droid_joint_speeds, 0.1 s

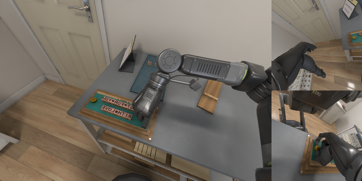R joints 107 47 -89 113 127 -78 -70, 374 -114 28, 0 0 -100, -69 73 0, 7, tips 10 32 108, 25 63 109, 7 45 70, -10 42 62, -22 41 56. L joints 25 113 32 118 111 -84 38, 385 333 276, 0 0 -100, -100 0 0, 96, tips 15 12 123, 21 -106 124, 4 -106 125, -13 -107 122, -28 -104 102. Torso joints 137. Base. Head -12 35. Camera 198 -17 406, 64 -17 -75, -20 -98 5

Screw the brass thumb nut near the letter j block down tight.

[0.00, 0.00, 0.00, 0.00, 0.00, 0.00, 0.00, 1.00, 0.019, -0.004, 0.001, -0.009, 0.003, 0.003, 0.000, 0.000, 0.000, 0.000, 0.000, 0.000, 0.000, 0.000, 0.000, 0.00, 0.00, 0.00, 0.00, 0.00, 0.00, 0.00, 0.00, 0.000, 0.000, 0.000, 0.000, 0.000, 0.000, 0.000, 0.000, 0.000, 0.000, 0.000, 0.000, 0.000, 0.000, 0.000, 0.000, 0.000, 0.000, 0.00, 0.00, 0.00]
